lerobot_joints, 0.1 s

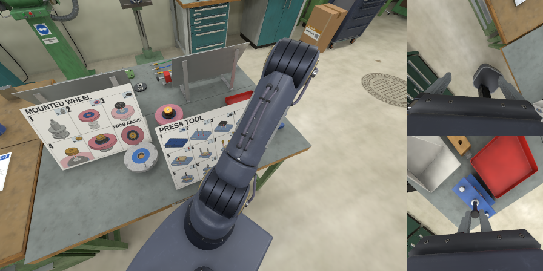R joints 83 25 -2 66 -2 69 -111, 109 -731 194, -1 0 -100, 45 -89 0, 19. L joints 10 6 -22 83 -15 81 -6, 359 479 327, 0 0 -100, 42 -91 0, 110. Torso joints 585. Base. Head -52 55. Camera 16 -58 739, 36 -45 -82, -78 -62 0
{"right_j1.pos": 82.6, "right_j2.pos": 24.8, "right_j3.pos": -1.7, "right_j4.pos": 65.7, "right_j5.pos": -1.8, "right_j6.pos": 69.4, "right_j7.pos": -110.6, "right_grip.pos": 17, "left_j1.pos": 10.0, "left_j2.pos": 5.7, "left_j3.pos": -22.0, "left_j4.pos": 83.5, "left_j5.pos": -15.0, "left_j6.pos": 80.6, "left_j7.pos": -5.6, "left_grip.pos": 100, "t1.pos": 585.4, "forward.pos": 0.0, "left.pos": 0.0, "turn_left.pos": 0.0, "pan.pos": -51.7, "tilt.pos": 54.7}

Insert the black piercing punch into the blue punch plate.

{"right_j1.pos": 82.8, "right_j2.pos": 24.7, "right_j3.pos": -1.7, "right_j4.pos": 66.1, "right_j5.pos": -1.5, "right_j6.pos": 68.7, "right_j7.pos": -110.4, "right_grip.pos": 0, "left_j1.pos": 10.0, "left_j2.pos": 5.7, "left_j3.pos": -22.0, "left_j4.pos": 83.5, "left_j5.pos": -15.0, "left_j6.pos": 80.6, "left_j7.pos": -5.6, "left_grip.pos": 100, "t1.pos": 585.4, "forward.pos": 0.0, "left.pos": 0.0, "turn_left.pos": 0.0, "pan.pos": -51.7, "tilt.pos": 54.7}
